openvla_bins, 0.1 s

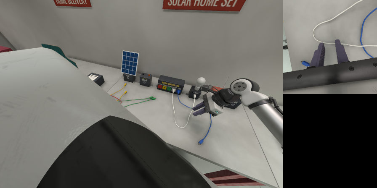R 302 97 527, -41 54 73, 29 -68 67, 26. Base. Camera 546, 0 -70 -71

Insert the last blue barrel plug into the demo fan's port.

132 140 120 129 104 104 60 128 128 128
